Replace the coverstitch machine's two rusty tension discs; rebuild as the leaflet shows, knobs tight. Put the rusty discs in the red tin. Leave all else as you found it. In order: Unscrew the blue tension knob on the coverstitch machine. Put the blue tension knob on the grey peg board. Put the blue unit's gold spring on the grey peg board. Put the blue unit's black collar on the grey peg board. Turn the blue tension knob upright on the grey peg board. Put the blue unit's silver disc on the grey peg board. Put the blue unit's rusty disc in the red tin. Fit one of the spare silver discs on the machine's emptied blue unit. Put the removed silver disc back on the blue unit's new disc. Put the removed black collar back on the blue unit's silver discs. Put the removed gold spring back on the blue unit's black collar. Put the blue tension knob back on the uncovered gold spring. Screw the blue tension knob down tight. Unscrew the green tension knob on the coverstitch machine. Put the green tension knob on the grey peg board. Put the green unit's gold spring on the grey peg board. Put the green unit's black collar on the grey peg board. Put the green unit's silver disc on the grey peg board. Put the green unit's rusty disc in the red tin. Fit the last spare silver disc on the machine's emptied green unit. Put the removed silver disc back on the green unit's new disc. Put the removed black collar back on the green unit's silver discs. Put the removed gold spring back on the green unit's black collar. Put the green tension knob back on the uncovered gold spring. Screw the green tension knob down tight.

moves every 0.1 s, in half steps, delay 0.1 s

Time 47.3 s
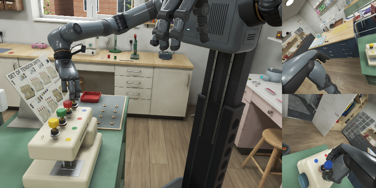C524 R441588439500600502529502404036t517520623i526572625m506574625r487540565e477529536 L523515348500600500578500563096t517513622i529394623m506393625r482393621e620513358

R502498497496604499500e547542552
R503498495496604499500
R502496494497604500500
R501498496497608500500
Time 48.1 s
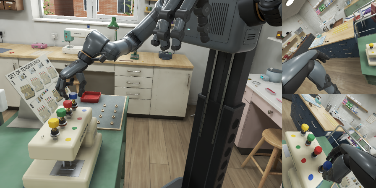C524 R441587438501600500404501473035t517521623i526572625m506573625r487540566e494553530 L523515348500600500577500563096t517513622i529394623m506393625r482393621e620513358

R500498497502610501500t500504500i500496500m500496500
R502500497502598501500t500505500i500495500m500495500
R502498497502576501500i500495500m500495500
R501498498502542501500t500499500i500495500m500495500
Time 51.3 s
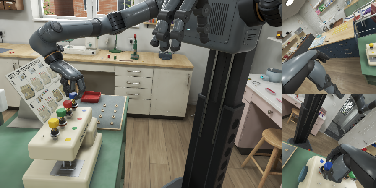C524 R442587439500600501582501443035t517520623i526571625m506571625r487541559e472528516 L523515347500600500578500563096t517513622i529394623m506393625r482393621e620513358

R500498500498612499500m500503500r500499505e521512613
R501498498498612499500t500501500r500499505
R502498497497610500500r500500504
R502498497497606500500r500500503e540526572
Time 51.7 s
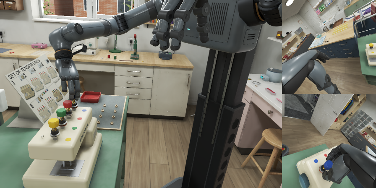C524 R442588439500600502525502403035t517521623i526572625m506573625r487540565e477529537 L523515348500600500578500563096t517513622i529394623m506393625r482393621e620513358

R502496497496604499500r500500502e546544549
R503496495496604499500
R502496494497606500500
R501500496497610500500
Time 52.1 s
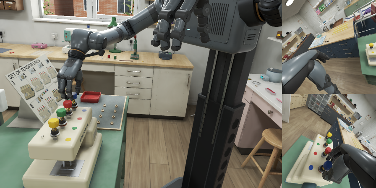C524 R442587438501600501443502418035t517521623i526572625m506573625r487540567e486540543 L523515348500600500577500563096t517513622i529394623m506393625r482393621e620513358

R500500497499612502500
R500500497499614502500
R500498497499614502500
R500498497499614502500
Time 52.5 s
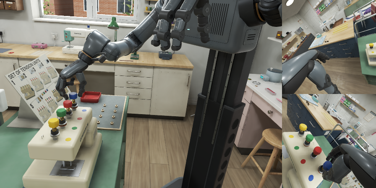C524 R441587438501600500403501477035t517521623i526572625m506573625r487540567e494553529 L523515347500600500577500563096t517513622i529394623m506393625r482393621e620513358

R500498497502608501500t500505500i499494500m500495500
R501500498502594501500
R501500498502568501500i499494500m500495500
R501500498502534501500t500499500i499494500m500495500
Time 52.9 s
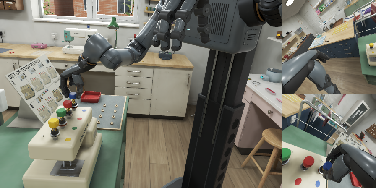C524 R441587438501600500409501542027t516524624i525567625m506568625r487540567e499558509 L523515347500600500577500563096t517513622i529394623m506393625r482393621e620513358

Ri499494500m500495500
R499498502500502500500i500499500m500495500
Ri500500499m500494500
R502500501500484500500m500494500
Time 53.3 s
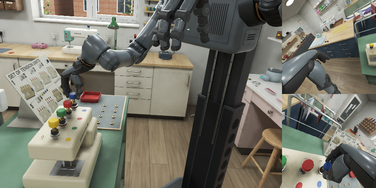C524 R441587438501600500411500546025t517522624i525565625m506563625r487540567e499558507 L523515348500600500577500563096t517513622i529394623m506393625r482393621e620513358

R502500501499452502500t500505499i500495499m500498499e488496555
R502498501499422502500t501511498i499492498m500497497r500500498
R502498501500400500500t501513498i499492499m500496497r500500497
R502498501500390500500i499492498m500495497e478468604
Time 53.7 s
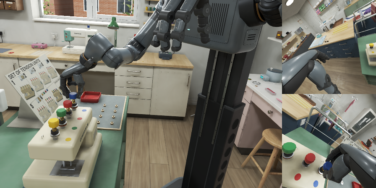C524 R441587438500600500400500497022t517524623i525564625m506562624r487540565e496556523 L523515347500600500578500563096t517513622i529394623m506393625r482393621e620513358

R502496501498388499500t501512498i499491498m500494498r500500497
R503496500498388499500t501513497i499490497m500493497r500500497
R503498500498388499500t501514496
R502496501497390500500i499489497r500500497
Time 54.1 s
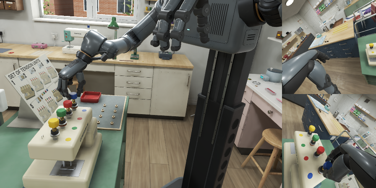C524 R442587438500600501435501424021t517525623i525564625m506562624r487540562e489545540 L523515347500600500577500563096t517513622i529394623m506393625r482393621e620513358

R502496501497394500500
R500498503500398500500
R500498503501398498500t501513497r500501498
R499498504501398498500 L500500500
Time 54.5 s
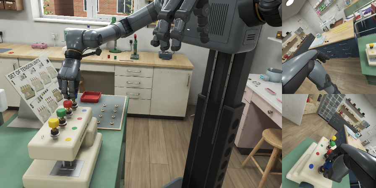C524 R442587438500600501507501400021t517526623i525564625m506562624r487540559e479531540 L523515347500600500577500563096t517513622i529394623m506393625r482393621e620513358

R499498504500394500500
R501498506500390500500r500501498 L498498503
R499498504501386498500
R499498504501388498500
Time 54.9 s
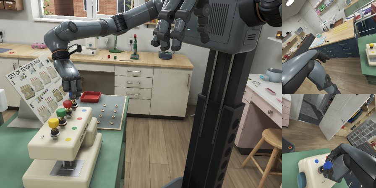C524 R442587438499600499577500436021t516526623i525564625m506562624r487542557e473528522 L523515347500600500577500563096t517513622i529394623m506393625r482393621e620513358

R499498504503402500500
R499498504503420500500
R500498503503452500500
hold
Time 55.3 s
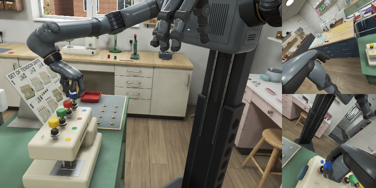C524 R442587438501600500599499488021t516525623i525563625m506562624r487542556e471525504 L523515347500600500577500563096t517513622i529394623m506393625r482393621e620513358

R499494504
R499492502500500500500t503514497i499489496m500494498r500501500 L500498503
R500492500
L503500500
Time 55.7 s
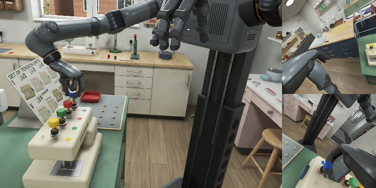C524 R442586439501600500599499489021t516525623i525563625m506561624r486543556e471524504 L523515348500600500578500563096t517513622i529394623m506393625r482393621e619513358

hold
Rt502510498i499492498m500498500
R500498500 L500500500
R500484500m500498499
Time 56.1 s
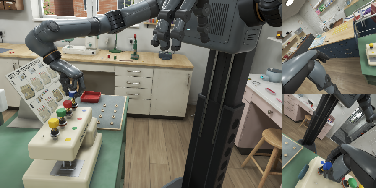C524 R442586439500600500599500489021t517524623i525563625m506562625r486543556e471524504 L523515347500600500578500563096t517513622i529394623m506393625r482393621e620513358

R500470503500504500500t501510498
R500462507500524500500
R500464514500550500500
R500476522500570500500t501511498i499491497m500497499
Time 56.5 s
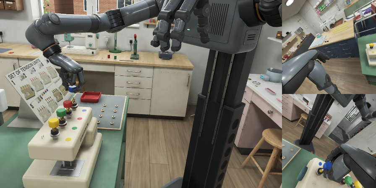C524 R442578440500600500594500465021t517524623i525563625m506562624r486543556e470524512 L523515347500600500577500563096t517513622i529394623m506393625r482393621e620513358

R499492526498584499500e511506607
R498500528498588499500t501513497i499490497m500496499 L499498504
R498500528498590499500t502515497
R499500526498590499500t502516496
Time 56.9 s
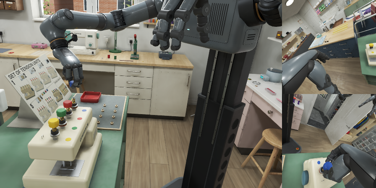C524 R441578445500600501560501420021t516524624i525563625m506561625r486543556e474525535 L523515348500600500578500563096t517513622i529394623m506393625r482393621e620513358

R500498524498590499500i499490496m500496498 L502500497
R500500524498590499500t502515496
R500500524497588500500
R502502526499588502500
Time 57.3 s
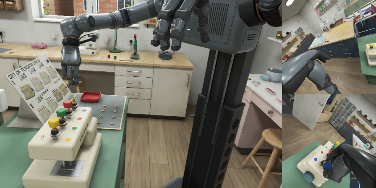C524 R441578451501600501498501400021t516525623i525563624m506562624r486543556e481521553 L523515347500600500578500563096t517513622i529394623m506393625r482393621e620513358

R503506527499588502500
R504512529498590499500
R506518533498590499500
R509528540499590502500
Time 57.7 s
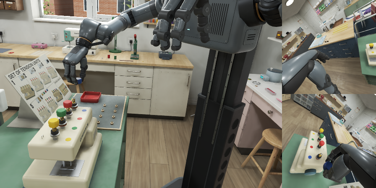C524 R442580457501600500437501422021t516525623i525563624m506562624r486543556e489525560 L523515347500600500577500563096t517513622i529394623m506393625r482393621e620513358

R511542547500586503500
R520564555502574501500
R526582560502556501500
R529594559503532500500
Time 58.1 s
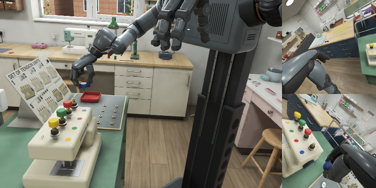C524 R446592468500600499406500465021t516525623i525563624m506562624r486543556e501539562 L523515347500600500577500563096t517513622i529394623m506393625r482393621e620513358

R532598556503512500500
R533596555t503512497i499490497m500497499
R531596553t502510498i499491498m500498500
R528592547e541510514
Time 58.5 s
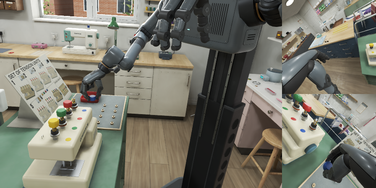C524 R453614481500600500404500471021t517525623i525563625m506562625r486543556e512542567 L523515347500600500578500563096t517513622i529394623m506393625r482393621e620513358

R524588539e534512507
R516582526m500497499
R508572513
R502556504
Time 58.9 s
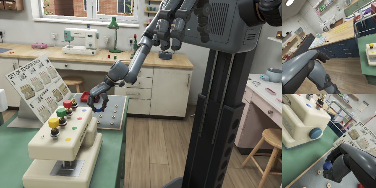C524 R456630485500600500404500471021t517524623i525563625m506562625r486543556e518546566 L523515347500600500578500563096t517513622i529394623m506393625r482393621e620513358

R500540500
R500522500m500498499
hold
hold
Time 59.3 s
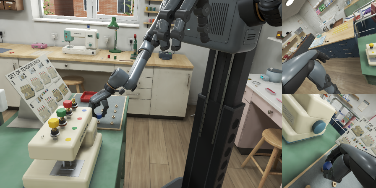C524 R456635485500600500404500471021t517524623i525563625m506562625r486543556e520549564 L523515347500600500577500563096t517513622i529394623m506393625r482393621e620513358

hold
hold
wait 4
R500510500
R502520501
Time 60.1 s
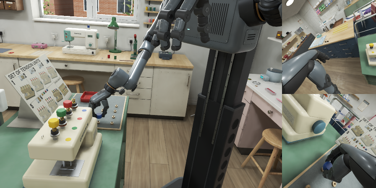C524 R456636486500600500404500471021t517524623i525563625m506562625r486543556e520549564 L523515347500600500577500563096t517513622i529394623m506393625r482393621e620513358

R500522500
R497518500
R496516502
R499516502t501508498i499494498
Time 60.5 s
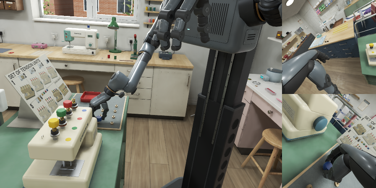C524 R456640486500600500404500471021t517524623i525563625m506562625r486543556e521551562 L523515347500600500577500563096t517513622i529394623m506393625r482393621e620513358

R500510500t500503500i500498500m500499500
Rt500499500i500501500m500501500
Ri500502500m500502500
Rt500498500i500502500m500503500
